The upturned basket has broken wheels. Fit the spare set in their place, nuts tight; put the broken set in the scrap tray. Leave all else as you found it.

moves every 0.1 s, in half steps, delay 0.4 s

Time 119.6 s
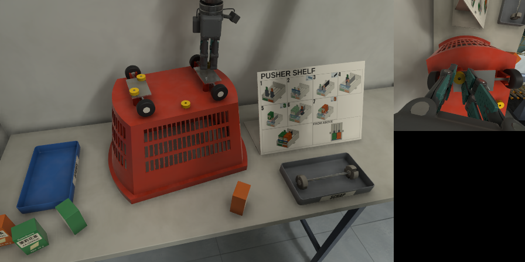C543 R514604438500600500493500400022e623504416

R499500499500618500500
R499500499500596500500e457468445
R499498499501564499500
R500498500501544499500
R500498500500538500500
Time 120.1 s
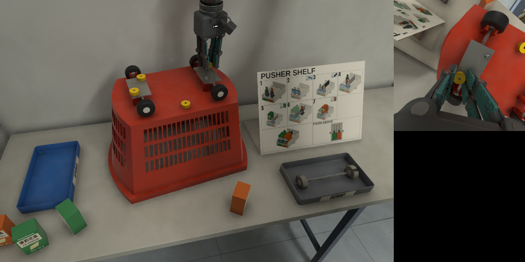C543 R514604438499600500407499462022e613491401

R499500499500538500500e482492481
R499500499500538500500
R499500499500538500500
R499500499500538500500
R499500499500538500500
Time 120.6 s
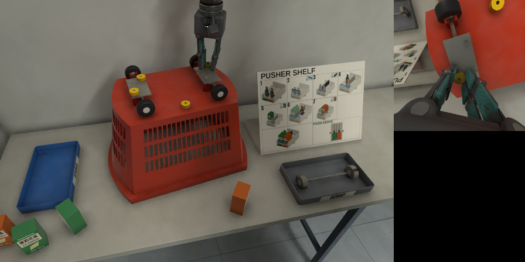C543 R514604438500600500403500525022e605485390

R499500499500538500500e480494478
R499500499500538500500
R499500499500538500512
R499500499500528500500
hold
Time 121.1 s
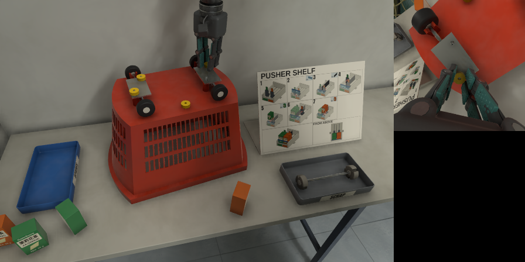C543 R514604438500600500419500559022e599482383

hold
hold
R500500500501470499500e519506523
R500498497501422499500
R503498500499392499500
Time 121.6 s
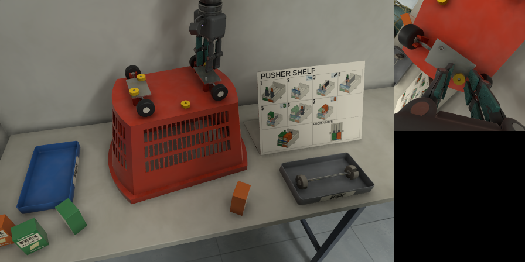C543 R513604438500600500438500578034e595481378

R501500501499382499500e561530575
R497500500500382500500
R499500499500384500500e557540570
R501498499500384500500
R501500499500384500500
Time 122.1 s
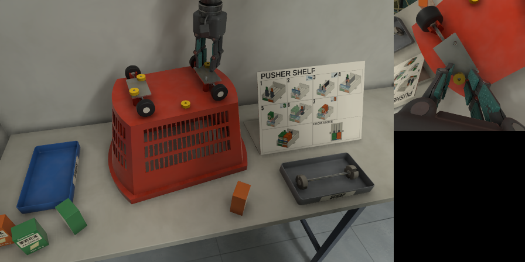C543 R514604438500600500408500539034e603484387

R500500500500406500500e533538551
R499500499500438500500
R499498499500456500500
R500498497500462500500
R500500497500464500500e512520519
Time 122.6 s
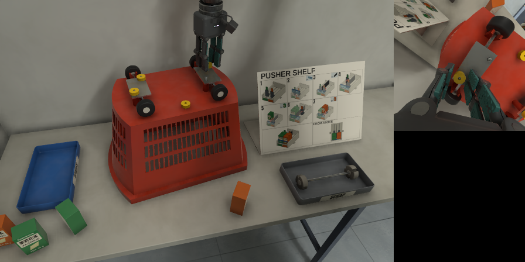C543 R514604438500600500425500433034e617495406

R501500499500462500500
R500500500500446500500
R499498499500416500500e517536533
R500500497501398499500
R500502500500394500500e521544538
